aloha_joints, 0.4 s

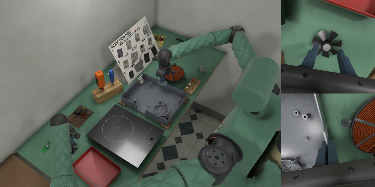R joints 85 55 -89 121 -95 88 60, 653 -218 75, 0 0 -100, 11 -99 0, 3. L joints 93 66 -102 99 -90 81 -140, 763 484 50, -1 0 -100, -11 99 0, 46. Torso joints 586. Base. Camera 1 787 1289, 42 -51 -75, -76 -64 0
[1.625, 1.155, -1.772, 1.736, -1.574, 1.414, -2.452, 0.41, 1.478, 0.956, -1.556, 2.117, -1.658, 1.541, 1.049, 0.03, 0.586, 0.000, 0.000, 0.000]

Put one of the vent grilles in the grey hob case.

[1.625, 1.155, -1.772, 1.737, -1.574, 1.414, -2.452, 0.41, 1.464, 0.956, -1.562, 2.117, -1.674, 1.531, 1.049, 0.00, 0.586, 0.000, 0.000, 0.000]
